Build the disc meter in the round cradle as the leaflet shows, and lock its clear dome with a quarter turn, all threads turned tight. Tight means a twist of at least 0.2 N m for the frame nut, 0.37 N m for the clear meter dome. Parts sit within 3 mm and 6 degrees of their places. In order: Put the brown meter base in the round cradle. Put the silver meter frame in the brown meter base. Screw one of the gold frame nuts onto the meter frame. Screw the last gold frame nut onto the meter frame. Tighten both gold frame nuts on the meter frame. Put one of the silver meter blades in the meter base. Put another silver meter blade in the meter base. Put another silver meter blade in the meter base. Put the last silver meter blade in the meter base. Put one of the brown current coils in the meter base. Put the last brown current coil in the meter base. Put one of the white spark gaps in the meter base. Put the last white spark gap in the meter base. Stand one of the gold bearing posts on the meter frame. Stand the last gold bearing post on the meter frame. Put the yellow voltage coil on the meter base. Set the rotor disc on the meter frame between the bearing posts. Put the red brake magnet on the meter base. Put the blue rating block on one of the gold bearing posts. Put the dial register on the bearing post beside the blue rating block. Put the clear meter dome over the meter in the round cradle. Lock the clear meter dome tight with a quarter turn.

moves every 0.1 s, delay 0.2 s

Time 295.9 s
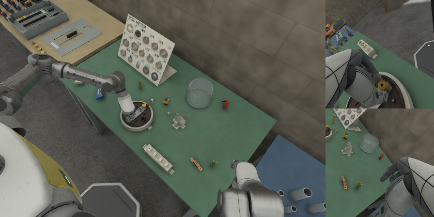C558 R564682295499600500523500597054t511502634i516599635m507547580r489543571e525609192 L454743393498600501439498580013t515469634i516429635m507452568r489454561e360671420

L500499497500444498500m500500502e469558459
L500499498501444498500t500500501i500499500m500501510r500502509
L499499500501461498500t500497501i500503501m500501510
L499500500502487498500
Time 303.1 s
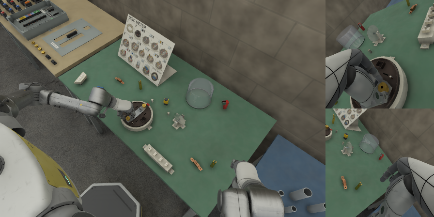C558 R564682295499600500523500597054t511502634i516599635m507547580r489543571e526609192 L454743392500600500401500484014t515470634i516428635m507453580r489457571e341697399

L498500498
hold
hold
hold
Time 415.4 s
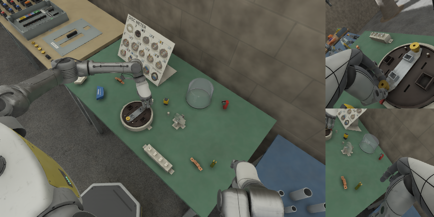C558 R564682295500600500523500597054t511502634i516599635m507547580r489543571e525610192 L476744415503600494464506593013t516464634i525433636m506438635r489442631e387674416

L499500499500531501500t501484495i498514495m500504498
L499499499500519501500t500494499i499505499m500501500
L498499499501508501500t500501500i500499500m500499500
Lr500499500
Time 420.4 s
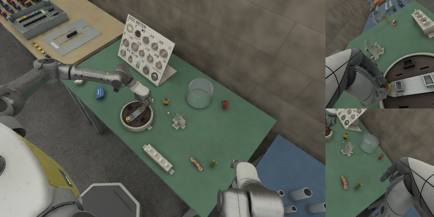C558 R564682295500600500523500597054t511502634i516599635m507547580r489543571e525609192 L476742415506600497408507540007t516463633i524439634m506440635r489444631e365676418

L498503499t500494498i499504498
L498504499t500493497m500504498
L498505500t500492497i499505498
L498506500500500501500t500491497i499506498
L498507500t500490497m500505498
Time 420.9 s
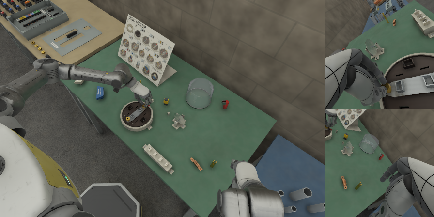C558 R564682295500600500523500597054t511502634i516599635m507547580r489543571e525609192 L476742415506600498408507540004t517460632i524440634m506441635r489444631e365676418

L498509500t500488496i499507498
L498511500t501487496
L497512500t501486495i499508497
L497514500t501485495m499506498
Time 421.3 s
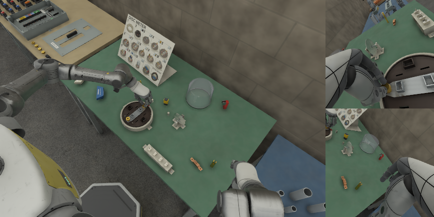C558 R564682295500600500523500597054t511502634i516599635m507547580r489543571e525610192 L476742415506600498408506540004t517460632i524441634m507441635r489444631e366676418

L497516500t501484494i499509496m499506497
Lt501483494
Lt501482493i498510496m500505497
Lt501481493i498511496
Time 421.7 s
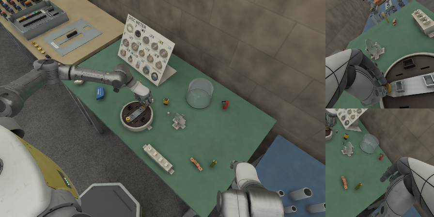C558 R564682295500600500523500597054t511502634i516599635m507547580r489543571e526610192 L476742415506600498408507539003t517460632i525440634m506443634r489444631e366676417

L497516499t501480492m500505497
L497516499500501501500t502479491i497512495
L497516499500507501500t502478491m500506497
L497516499500514501500t502477490i497513495
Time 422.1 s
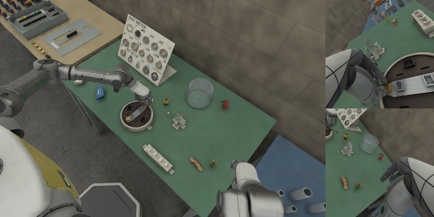C558 R564682295500600500523500597054t511502634i516599635m507547580r489543571e526610193 L476742415506600498408507540002t517460632i525440634m506443634r489444631e366676417

L498516500500517501500t502477490
L498516500500517501500t502476489i498515494
L497516500500517501500t502475489m500506497
L497516500500517501500t502475489
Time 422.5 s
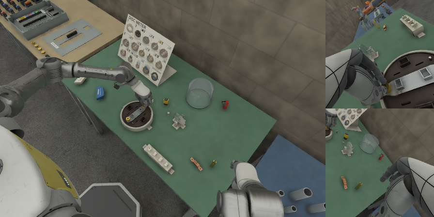C558 R564682295500600500523500597054t511502634i516599635m507547580r489543571e526610193 L476742415506600497418507557002t517459632i524440634m505443634r489444631e370674418

L497516500500518501500t502475489
L497516500500518501500t502475489
L497516500501517500500t502475489
L497516499501517500500t502475489
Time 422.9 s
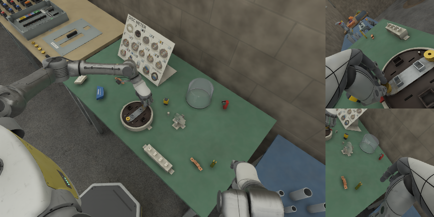C558 R564682295500600500523500597054t511502634i516599635m507547580r489543571e526610192 L476742415505600495435507576001t517459632i526440634m505444634r489444631e378674418

L497516500500518501500t502475489
L497516500500518501500t502475489e525500494
L497516500501517501500t502476489
L497516500501517501500t502476489
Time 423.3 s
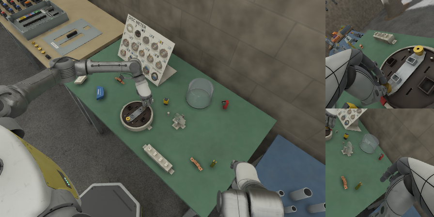C558 R564682295500600500523500597054t511502634i516599635m507547580r489543571e526610192 L476742415504600494456507589001t517459632i526440634m505444634r489444631e386673417

L496516500501518500500t502476489
L496516500501518500500t502476489
L497516501501518501500t502476489
L497516501501518501500t502476489
